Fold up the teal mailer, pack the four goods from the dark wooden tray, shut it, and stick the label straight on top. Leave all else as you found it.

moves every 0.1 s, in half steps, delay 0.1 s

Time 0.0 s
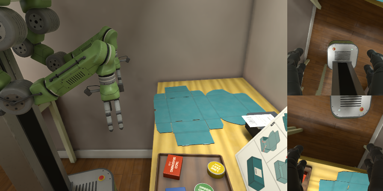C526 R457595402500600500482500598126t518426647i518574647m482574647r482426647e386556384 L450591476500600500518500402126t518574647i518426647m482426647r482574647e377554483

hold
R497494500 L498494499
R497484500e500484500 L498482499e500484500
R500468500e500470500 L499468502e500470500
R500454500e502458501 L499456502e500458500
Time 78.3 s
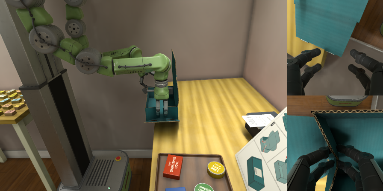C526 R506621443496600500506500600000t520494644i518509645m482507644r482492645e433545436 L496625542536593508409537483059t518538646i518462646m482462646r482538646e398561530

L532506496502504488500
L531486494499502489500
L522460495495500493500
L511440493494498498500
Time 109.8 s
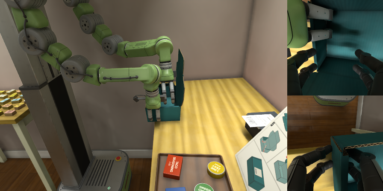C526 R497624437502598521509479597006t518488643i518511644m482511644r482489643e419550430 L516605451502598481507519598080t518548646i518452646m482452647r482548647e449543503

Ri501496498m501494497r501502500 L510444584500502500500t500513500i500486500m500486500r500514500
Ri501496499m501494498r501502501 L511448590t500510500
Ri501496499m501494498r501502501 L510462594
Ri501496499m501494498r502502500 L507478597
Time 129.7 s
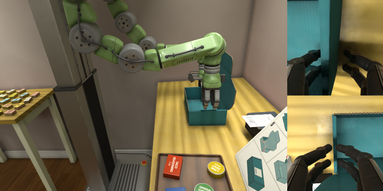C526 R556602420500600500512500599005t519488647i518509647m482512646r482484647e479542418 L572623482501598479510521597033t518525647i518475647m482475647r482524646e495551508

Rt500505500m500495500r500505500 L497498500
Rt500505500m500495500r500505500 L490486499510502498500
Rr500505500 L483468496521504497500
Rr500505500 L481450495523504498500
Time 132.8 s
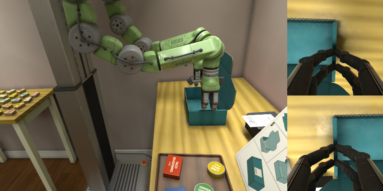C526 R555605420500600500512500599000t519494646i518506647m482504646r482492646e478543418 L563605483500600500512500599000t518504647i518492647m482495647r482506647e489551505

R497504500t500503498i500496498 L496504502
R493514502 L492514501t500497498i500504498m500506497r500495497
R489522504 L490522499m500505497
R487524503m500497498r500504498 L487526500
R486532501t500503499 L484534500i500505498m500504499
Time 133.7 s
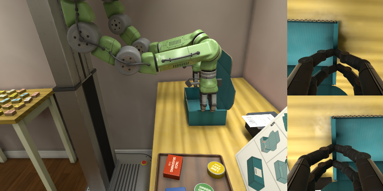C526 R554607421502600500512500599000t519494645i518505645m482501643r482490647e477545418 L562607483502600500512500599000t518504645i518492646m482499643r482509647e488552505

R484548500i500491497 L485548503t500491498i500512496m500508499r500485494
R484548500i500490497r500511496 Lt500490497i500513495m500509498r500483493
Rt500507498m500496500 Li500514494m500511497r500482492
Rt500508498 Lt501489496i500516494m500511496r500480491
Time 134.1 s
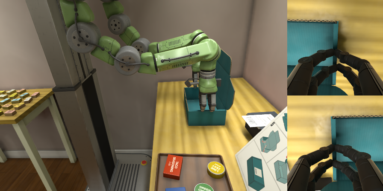C526 R554607421502600499512500599000t519494645i518505645m482500643r482490647e477545418 L562607483502600500512500599000t518503646i518492646m482500644r482510648e488552505

R491538498t500506499i500492498m500498501r500509497 L490538502500500506500t501491496i500514494m500509496r500482491
R498520496t500494501i500505501m500511503r500498499 L500518503t501503500i500503498m500496501r500495496
R505498494t500481501i500521501m500526504r500484500 L505498504t500517501i500489500m500480503r500510498
R508478494t500476501i500527501m500531504r500478500 L506476505t500522501i500483501m500474503r500516499
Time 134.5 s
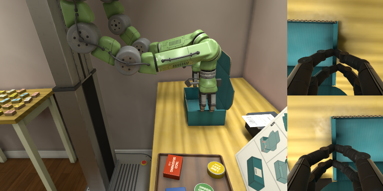C526 R554607421501600500512500599000t519494646i518506646m482500643r482489647e477545418 L561608483500600500512500599000t518503646i518492646m482500643r482510648e489552505

R507464495t500478500i500525500m500534503r500481500 L492460509t500520501i500481501m500474503
R498466499t500489500i500514500m500518501 L464460522500500494500t500510500i500489500
R493478502i500505500m500506500 L438468534499500492500t500503500i500496500m500494500
R493490502t500499500 L423476542499500492500m500499500
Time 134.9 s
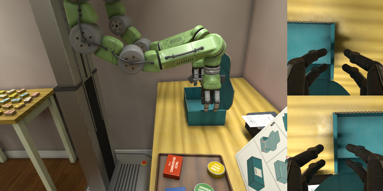C526 R556602420500600500512500599048t519468647i518532647m482533646r482469647e478543418 L560602485501600500512500599035t518526647i518474646m482475646r482525647e485552506

L420482545500500494500
L423486545500500494500
L438490537500500494500
L466496519
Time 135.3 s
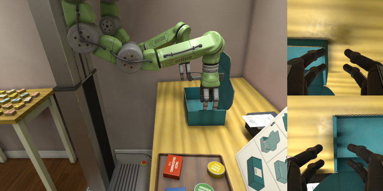C526 R555601420500600500512500599050t519467647i518533647m482534647r482467647e478543418 L544597495507600499512500599036t518526647i518474646m482473646r482526647e467556512

hold
hold
hold
hold
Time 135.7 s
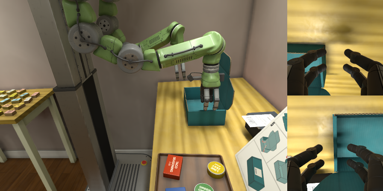C526 R555601420500600500512500599050t519467647i518533647m482534647r482467647e478543418 L540596497508600499512500599036t518526647i518474646m482474646r482526647e462556513

hold
L496502502
hold
hold
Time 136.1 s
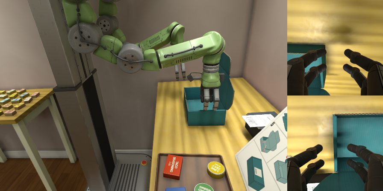C526 R555601420500600500512500599050t519467647i518533647m482534647r482467647e478543418 L539597497508600499512500599036t518526647i518474646m482474646r482526647e462556513

hold
R486500457498514499500t500495500i500505500m500504500r500495500
R474500416498530496500t500491500i500509500m500508500r500491500
R470500399498536496500m500508500
R470498399497534497500
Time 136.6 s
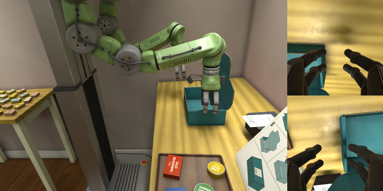C526 R553601411501600499523500597058t519463647i518537647m482536647r482464647e475544415 L540597497508600499512500599036t518526647i518474646m482474646r482526647e462556513

R470498399496534499500
R473500402496534499500
R473500404496534499500r500499500
R472498403497534497500
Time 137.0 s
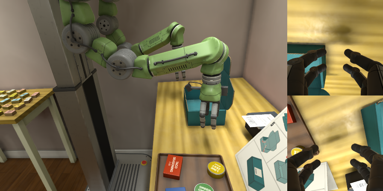C526 R547601389502600497547501588067t519458647i518542647m482541647r482459647e471545410 L539596497508600499512500599036t518526647i518474646m482474646r482526647e462556513

R470498402495536496500
R470500402494536498500
R469500403496536499500
R465502405497536497500
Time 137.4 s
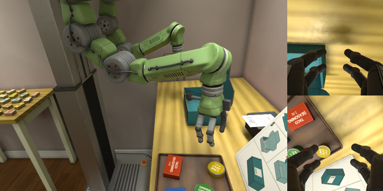C526 R540601365503600494571502570067t519458647i518542647m482542647r482458647e470546403 L539597497508600499512500599036t518526647i518474646m482474646r482526647e462556513

R453508416497538497500
R440514426494540498500e478504486
R430518431494542498500e472506492
R425520434494544498500e472510492
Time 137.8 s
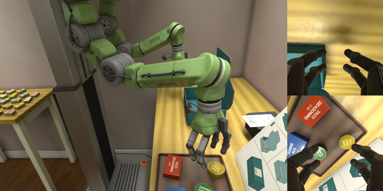C526 R531603349503600492587502550068t519458647i518542647m482542647r482458647e467546399 L540597497508600499512500599036t518526647i518474646m482474646r482526647e462556513

R423520436494544498500e475510492
R425520434494542498500
R426522435497542497500
R431520439497540497500
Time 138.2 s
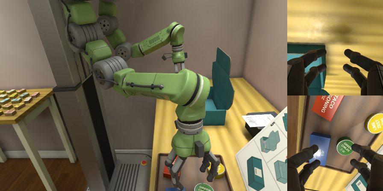C526 R515608334502599488598501519068t519458647i518542647m482542647r482458647e461548398 L539596497508600499512500599036t518526647i518474646m482474646r482526647e462556513

R456510463496526499500
hold
hold
R500498503
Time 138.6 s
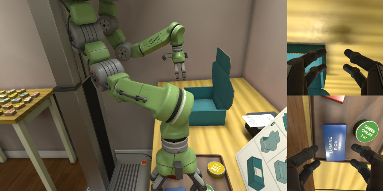C526 R506611325500599486600500500068t519458647i518542647m482542647r482458647e459549396 L539596497508600499512500599036t518526647i518474646m482474646r482526647e462556513

R500502503
R500522503500498500500
R502542504
R502546504500498500500
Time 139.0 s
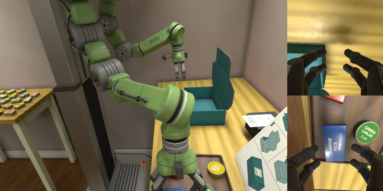C526 R506613325500599486600500500068t519458647i518542647m482542647r482458647e459550396 L540597497508600499512500599036t518526647i518474646m482474646r482526647e462556513

R500540503
R499534504
R497528503
R499518502
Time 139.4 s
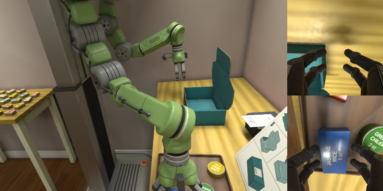C526 R506622326500599486600500501067t519458647i518541647m482542647r482458647e460551395 L540597497508600499512500599036t518526647i518474646m482474646r482526647e462556513

hold
hold
Ri500502500
Rt500503500i500498500m500497500r500503500
